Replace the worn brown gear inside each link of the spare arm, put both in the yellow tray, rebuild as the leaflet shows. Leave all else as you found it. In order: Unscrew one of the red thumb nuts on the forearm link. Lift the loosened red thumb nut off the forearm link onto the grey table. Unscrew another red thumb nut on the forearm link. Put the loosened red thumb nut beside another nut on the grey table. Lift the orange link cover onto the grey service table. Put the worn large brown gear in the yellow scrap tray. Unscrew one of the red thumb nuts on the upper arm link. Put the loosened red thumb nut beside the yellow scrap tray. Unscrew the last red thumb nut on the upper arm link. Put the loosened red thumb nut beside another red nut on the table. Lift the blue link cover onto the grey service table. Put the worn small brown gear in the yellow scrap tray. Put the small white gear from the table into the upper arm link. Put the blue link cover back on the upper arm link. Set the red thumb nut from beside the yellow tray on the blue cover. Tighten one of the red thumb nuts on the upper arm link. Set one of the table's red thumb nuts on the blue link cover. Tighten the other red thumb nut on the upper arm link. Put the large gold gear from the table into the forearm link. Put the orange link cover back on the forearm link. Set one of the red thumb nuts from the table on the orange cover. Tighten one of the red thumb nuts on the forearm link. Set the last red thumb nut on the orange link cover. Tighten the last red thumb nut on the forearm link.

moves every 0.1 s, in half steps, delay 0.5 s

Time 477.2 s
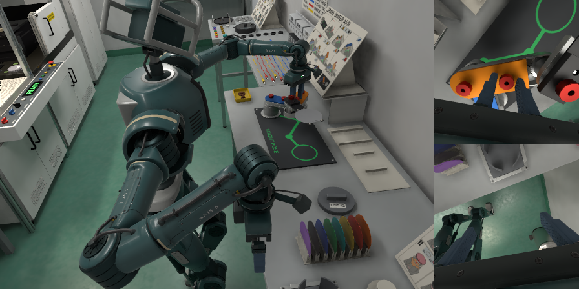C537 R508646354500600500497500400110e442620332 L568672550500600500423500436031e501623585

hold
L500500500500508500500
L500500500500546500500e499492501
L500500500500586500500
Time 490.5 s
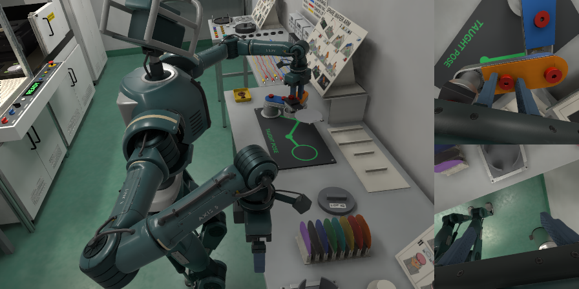C537 R508646354500600500497500400110e442620332 L568672550500600500580500561031e501622585

hold
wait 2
L500500500500508500500
L500500500500540500500
L500500500501576499500e499492501
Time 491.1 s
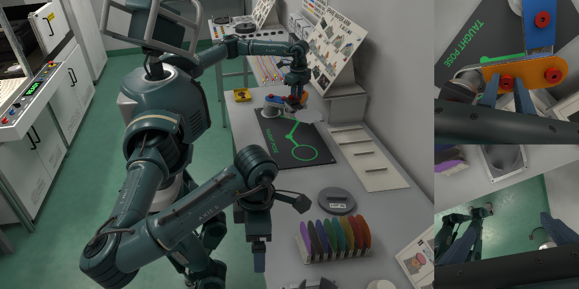C537 R508646354500600500497500400110e442620332 L568672550500600500579500561024e501622585

L500500500501592499500
L500500500501596499500
L500500500501598499500
L500500500500598500500
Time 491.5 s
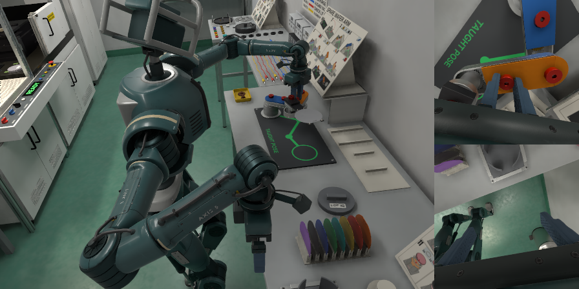C537 R508646354500600500497500400110e442620332 L568672550500600500580500559024e501622585

L500500500499598499500
L500500500499598499500
L500500500499596499500
L500500500499598499500
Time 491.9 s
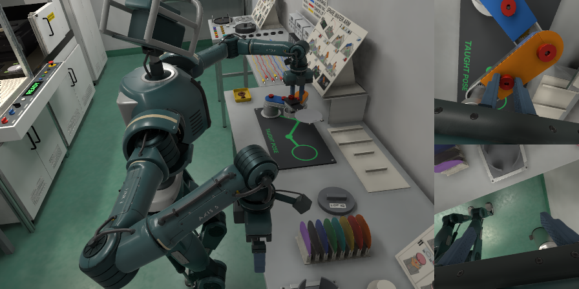C537 R508646354500600500497500400110e442620332 L568672550500600500599500511024e501622585

L500500500499596499500
L500500500499598499500e497492503
L500500500499600499500
L500500500499592499500
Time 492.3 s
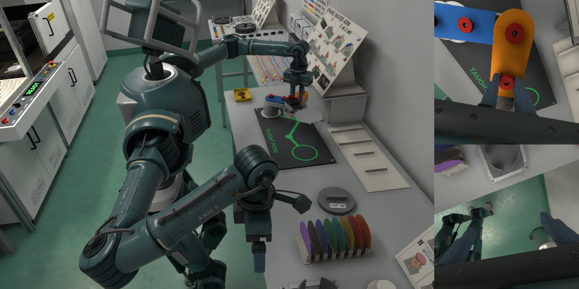C537 R508646354500600500497500400110e442620332 L568672550500600500577500436024e501622585

L500500500500560500500
L500500500501524499500
hold
L500500500500502500500
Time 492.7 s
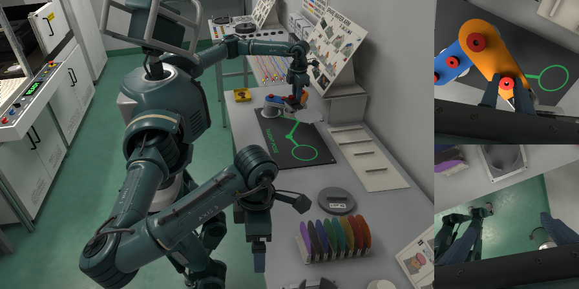C537 R508647354500600500497500400110e442620332 L568672550500600500516500401024e501621585

hold
hold
L500500500500500500510
L500500500500500500509
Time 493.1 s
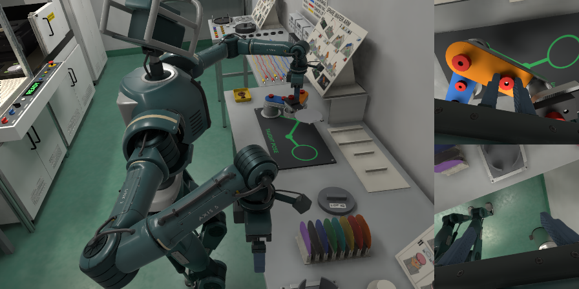C537 R508646354500600500497500400110e442620332 L568672550500600500473500404023e501621585

hold
hold
L500498500
L500484500
L500466500500498500500
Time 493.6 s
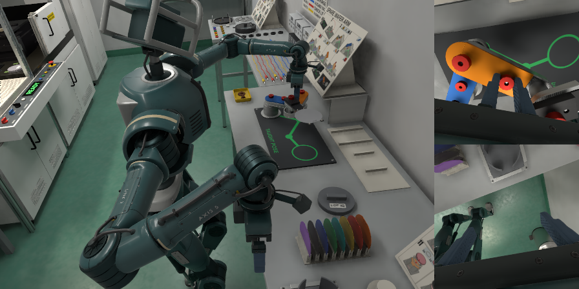C537 R508646354500600500497500400110e442620332 L568672550500600500473500404028e501621585

L497436500500482500500
L490412499500462500500
L470406493500446500500
L446414486500438500500
L419442482499442501500
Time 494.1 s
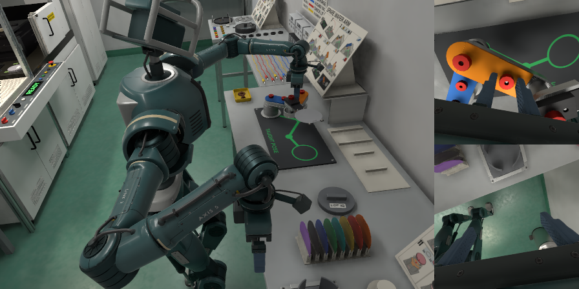C537 R508646354500600500497500400110e442620332 L568671550500600500473500404032e501621585

L401468478499448501540
L394488477500450503540
L392492475500450503540e446496529
L392494475500448503539e446494526
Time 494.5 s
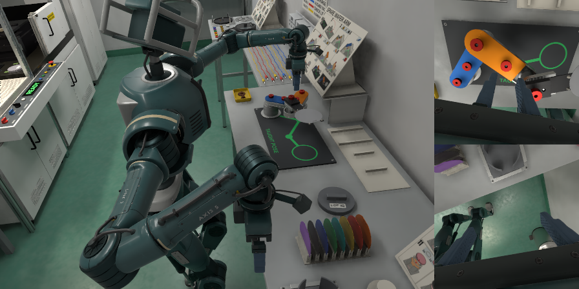C537 R508646354500600500497500400110e442620332 L565655550500600500497500400032e501616586

L399496477499450501500e451498522
L425498482499462501500e463498514
L450500488500476503500e479502510
L476500493500488503500e490500504
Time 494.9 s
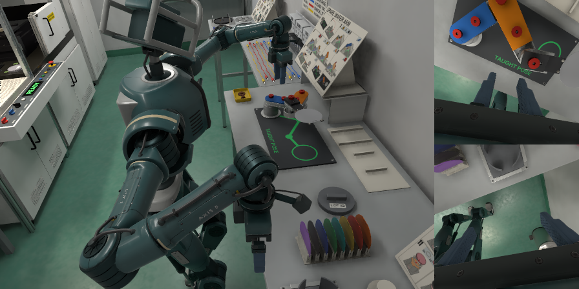C537 R508646354500600500497500400110e442620332 L546646545501600500536500407041e491614592

Le497502503
L500500500
hold
hold
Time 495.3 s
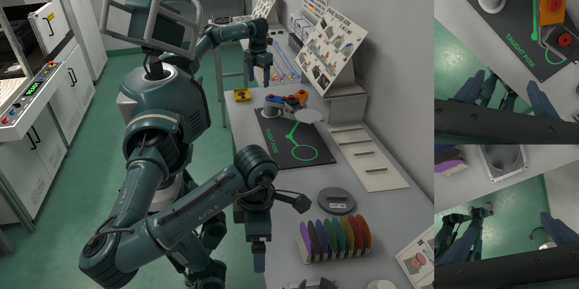C537 R508646354500600500497500400110e442620332 L528645541501600500564500423073e481613596

hold
hold
hold
hold
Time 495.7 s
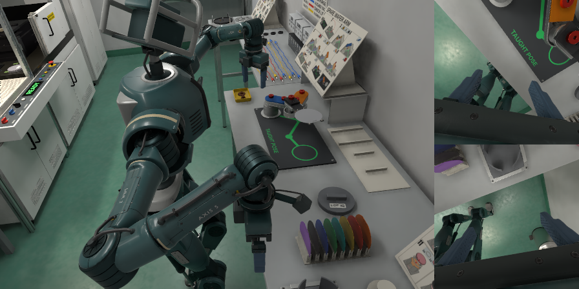C537 R508646354500600500497500400110e442620332 L523645540500600500570500428080e480614597

hold
hold
hold
hold
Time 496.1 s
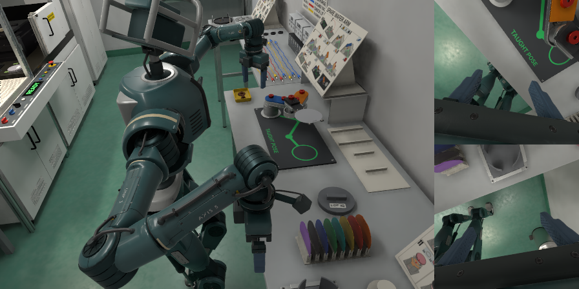C537 R508646354500600500497500400110e441620332 L523645540500600500570500428080e480614597

hold
hold
hold
hold
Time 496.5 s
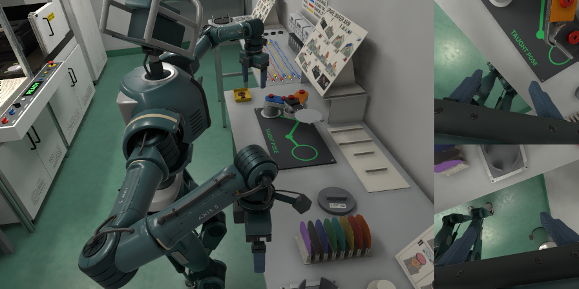C537 R508646354500600500497500400110e441620332 L523645540500600500570500428080e480614597

done
